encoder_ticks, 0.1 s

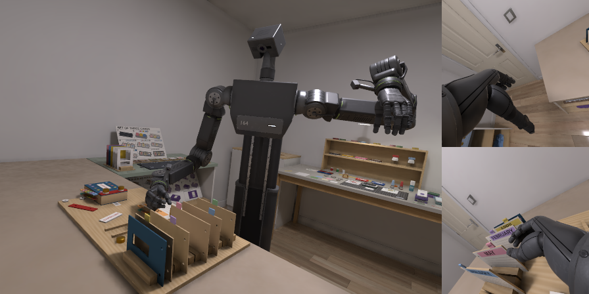R joints -15 13 11 93 105 -38 -11, 458 -225 116, 41 90 -17, 91 -41 0, 9, tips 13 29 104, 20 50 105, 6 50 105, -9 34 55, -18 33 50. L joints -45 82 68 133 80 -81 36, 396 361 419, 0 0 -100, -100 0 0, 81, tips 13 10 103, 18 -89 104, 3 -90 105, -11 -90 102, -24 -88 86. Torso joints 846. Base. Camera 1102 124 400, -96 -27 -12, -28 95 10
1876,2201,2174,3103,3245,1616,1919,9,13,29,104,20,50,105,6,50,105,-9,34,55,-18,33,50,1537,2985,2824,3557,2956,1129,2457,81,13,10,103,18,-89,104,3,-90,105,-11,-90,102,-24,-88,86,846,0,0,2048

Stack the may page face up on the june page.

1883,2192,2166,3100,3237,1623,1914,9,13,29,104,20,50,105,6,50,105,-9,34,56,-18,33,49,1537,2984,2824,3557,2957,1129,2457,81,13,10,103,18,-89,104,3,-90,105,-11,-90,102,-24,-88,86,846,0,0,2048
